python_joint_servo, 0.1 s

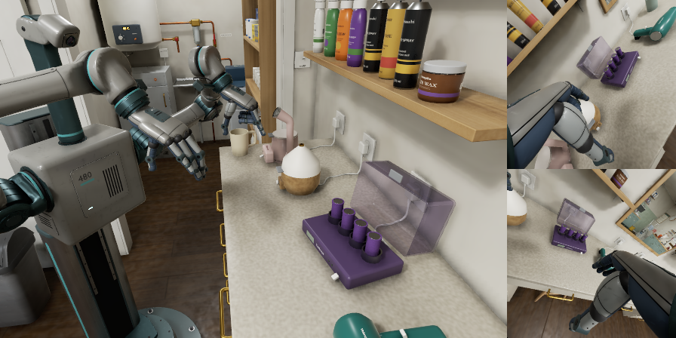R joints 152 35 73 107 -40 -86 78, 433 0 279, 0 0 -100, 95 32 0, 93, tips 15 -10 122, 21 103 119, 4 105 123, -13 105 119, -28 101 98. L joints 149 84 79 126 -39 -134 106, 394 307 245, 0 0 -100, -95 -32 0, 65, tips 15 10 122, 16 -103 119, 7 -37 87, -9 -31 78, -19 -32 71. Torso joints 636. Camera 873 -395 567, -48 74 -46, 85 53 -4
right.servo_j([2.651, 0.603, 1.281, 1.871, -0.703, -1.509, 1.353])
right.gripper.move(0.093)
right.move_thumb(0.015, -0.010, 0.122)
right.move_index(0.021, 0.103, 0.119)
right.move_middle(0.004, 0.105, 0.123)
right.move_ring(-0.013, 0.105, 0.119)
right.move_little(-0.028, 0.101, 0.098)
left.servo_j([2.594, 1.460, 1.387, 2.198, -0.684, -2.344, 1.848])
left.gripper.move(0.065)
left.move_thumb(0.015, 0.010, 0.122)
left.move_index(0.016, -0.103, 0.119)
left.move_middle(0.007, -0.037, 0.087)
left.move_ring(-0.009, -0.031, 0.078)
left.move_little(-0.019, -0.032, 0.071)
torso.move(0.636)

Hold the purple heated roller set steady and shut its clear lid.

right.servo_j([2.614, 0.589, 1.260, 1.852, -0.761, -1.446, 1.352])
right.gripper.move(0.090)
right.move_thumb(0.015, -0.005, 0.122)
right.move_index(0.021, 0.099, 0.120)
right.move_middle(0.004, 0.100, 0.123)
right.move_ring(-0.013, 0.100, 0.119)
right.move_little(-0.028, 0.098, 0.100)
left.servo_j([2.560, 1.438, 1.374, 2.151, -0.779, -2.251, 1.808])
left.gripper.move(0.050)
left.move_thumb(0.015, -0.001, 0.122)
left.move_index(0.015, -0.093, 0.122)
left.move_middle(0.006, -0.037, 0.088)
left.move_little(-0.018, -0.032, 0.071)
